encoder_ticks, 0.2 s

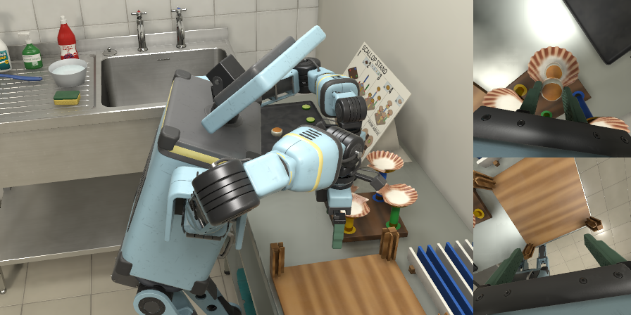R joints 12 134 32 124 136 -80 46, 333 -274 1190, 0 0 -100, 0 -100 0, 110. L joints 113 40 -83 116 95 -97 34, 420 152 1040, 0 0 -100, 68 73 0, 38. Torso joints 458. Base. Camera 154 -1362 2092, -3 83 -55, 100 2 -1
2186,3577,2407,3463,3600,1143,2569,110,3328,2500,1100,3367,3132,950,2430,38,458,0,0,2048

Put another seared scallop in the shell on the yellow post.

2184,3576,2405,3463,3599,1145,2569,110,3343,2398,1092,3315,3139,956,2480,36,458,0,0,2048
